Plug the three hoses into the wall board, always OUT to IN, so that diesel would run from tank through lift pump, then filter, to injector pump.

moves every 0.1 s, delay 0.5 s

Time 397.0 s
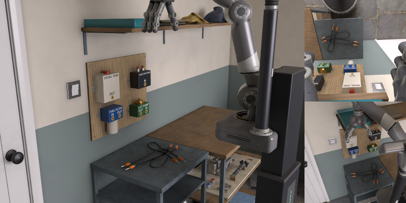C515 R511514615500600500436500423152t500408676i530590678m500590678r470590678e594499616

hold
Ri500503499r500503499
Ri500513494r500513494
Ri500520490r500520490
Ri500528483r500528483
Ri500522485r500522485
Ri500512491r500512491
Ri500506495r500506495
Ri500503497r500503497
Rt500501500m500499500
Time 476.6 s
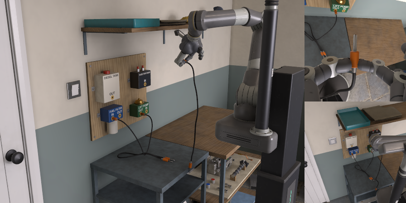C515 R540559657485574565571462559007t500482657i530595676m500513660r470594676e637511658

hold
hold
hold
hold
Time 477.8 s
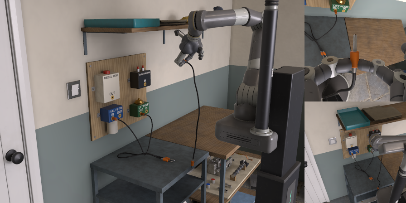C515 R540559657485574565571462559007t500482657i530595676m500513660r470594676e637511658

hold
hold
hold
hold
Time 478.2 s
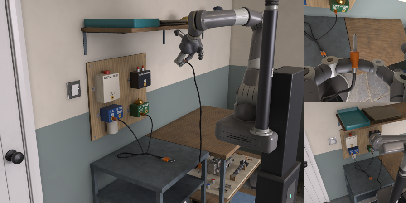C515 R540559657485574565571462559007t500482657i530595676m500513660r470594676e637511658

hold
hold
hold
hold
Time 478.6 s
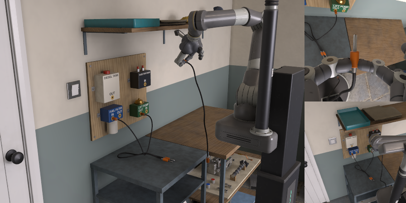C515 R540559657485574565571462559007t500482657i530595676m500513660r470594676e637511658

hold
hold
hold
hold
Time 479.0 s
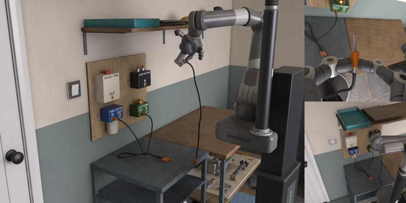C515 R540559657485574565571462559007t500482657i530595676m500513660r470594676e637511658

hold
hold
hold
hold
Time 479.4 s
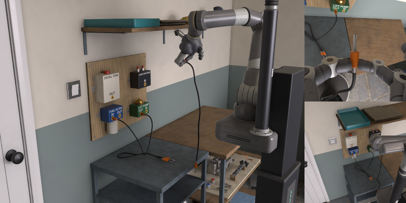C515 R540559657485574565571462559007t500482657i530595676m500513660r470594676e637511658

hold
hold
hold
hold
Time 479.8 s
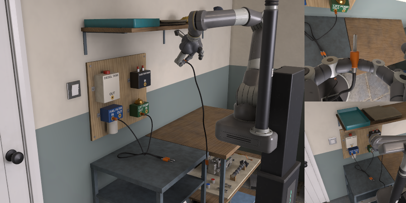C515 R540559657485574565571462559007t500482657i530595676m500513660r470594676e637511658

hold
hold
hold
hold
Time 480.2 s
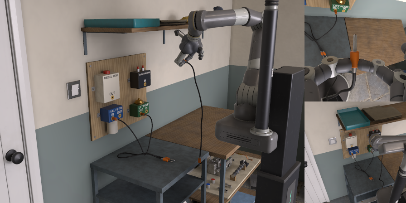C515 R540559657485574565571462559007t500482657i530595676m500513660r470594676e637511658

hold
hold
hold
hold
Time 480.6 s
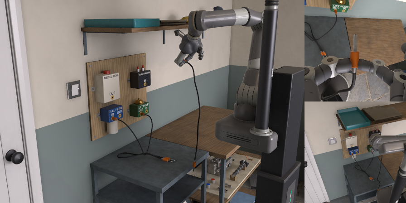C515 R540559657485574565571462559007t500482657i530595676m500513660r470594676e637511658

hold
hold
hold
hold
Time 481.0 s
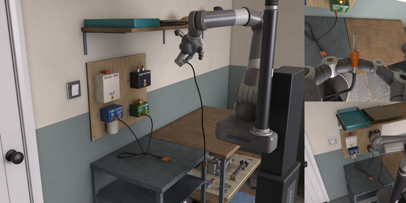C515 R540559657485574565571462559007t500482657i530595676m500513660r470594676e637511658

hold
hold
hold
hold
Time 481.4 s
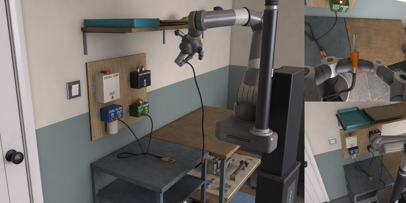C515 R540559657485574565571462559007t500482657i530595676m500513660r470594676e637511658

hold
hold
hold
hold
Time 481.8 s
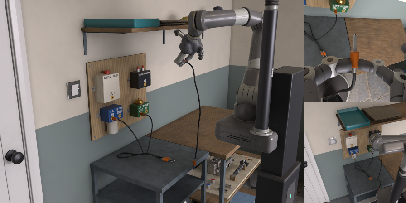C515 R540559657485574565571462559007t500482657i530595676m500513660r470594676e637511658

hold
hold
hold
hold
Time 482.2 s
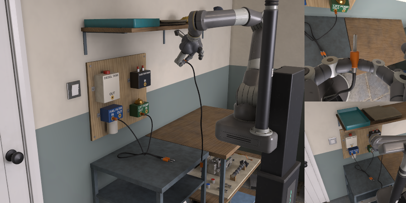C515 R540559657485574565571462559007t500482657i530595676m500513660r470594676e637511658

hold
hold
hold
hold
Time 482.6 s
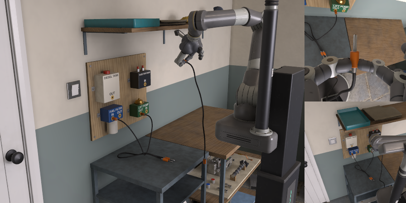C515 R540559657485574565571462559007t500482657i530595676m500513660r470594676e637511658

hold
hold
hold
hold
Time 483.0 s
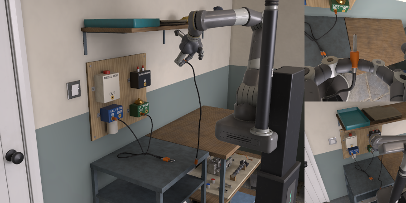C515 R540559657485574565571462559007t500482657i530595676m500513660r470594676e637511658

hold
hold
hold
hold
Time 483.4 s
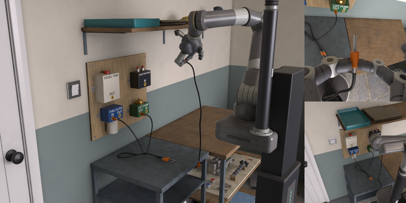C515 R540559657485574565571462559007t500482657i530595676m500513660r470594676e637511658

hold
hold
hold
hold
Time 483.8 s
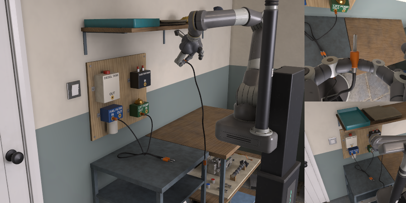C515 R540559657485574565571462559007t500482657i530595676m500513660r470594676e637511658

hold
hold
hold
hold
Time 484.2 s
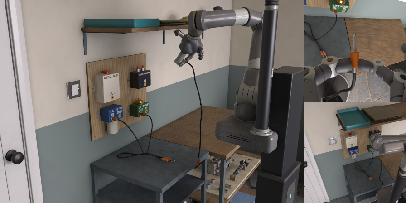C515 R540559657485574565571462559007t500482657i530595676m500513660r470594676e637511658

hold
hold
hold
hold
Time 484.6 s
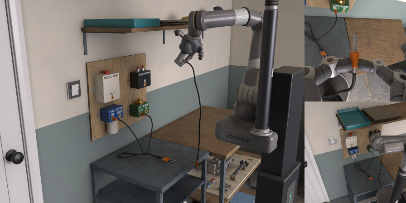C515 R540559657485574565571462559007t500482657i530595676m500513660r470594676e637511658

hold
hold
hold
hold
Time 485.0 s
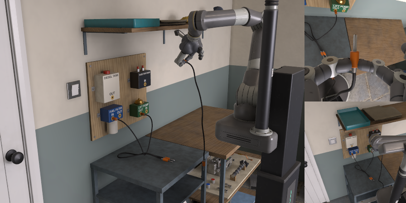C515 R540559657485574565571462559007t500482657i530595676m500513660r470594676e637511658

hold
hold
hold
hold
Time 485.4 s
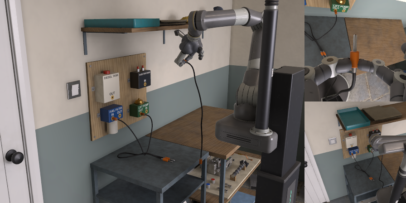C515 R540559657485574565571462559007t500482657i530595676m500513660r470594676e637511658

hold
hold
hold
hold
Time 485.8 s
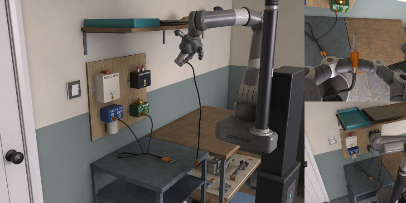C515 R540559657485574565571462559007t500482657i530595676m500513660r470594676e637511658

hold
hold
hold
hold
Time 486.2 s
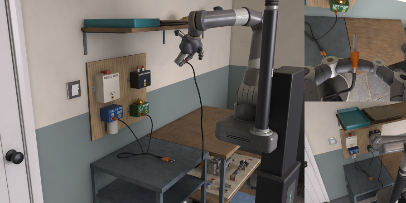C515 R540559657485574565571462559007t500482657i530595676m500513660r470594676e637511658

hold
hold
hold
hold
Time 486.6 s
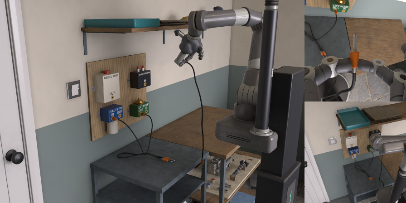C515 R540559657485574565571462559007t500482657i530595676m500513660r470594676e637511658

hold
hold
hold
hold
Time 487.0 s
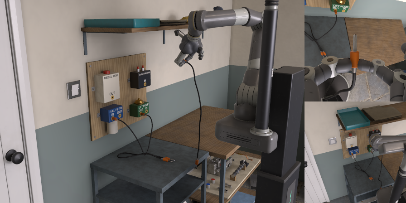C515 R540559657485574565571462559007t500482657i530595676m500513660r470594676e637511658

hold
hold
hold
hold
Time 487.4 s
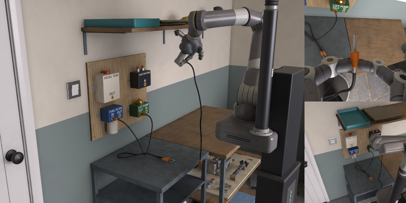C515 R540559657485574565571462559007t500482657i530595676m500513660r470594676e637511658

hold
hold
hold
hold
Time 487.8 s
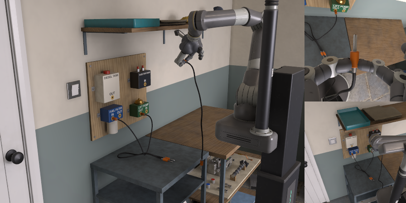C515 R540559657485574565571462559007t500482657i530595676m500513660r470594676e637511658

hold
R503499507500499501500
R506497517500498502500
R511495530500497503500
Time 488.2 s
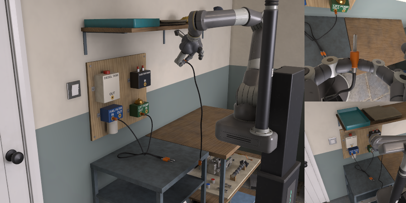C515 R540559657485574565571462559007t500482657i530595676m500513660r470594676e637511658

R514494540500497504500
R517493547501496505500e528541538
R518493550501496506500e527549540
R519493552501496506500e525554536
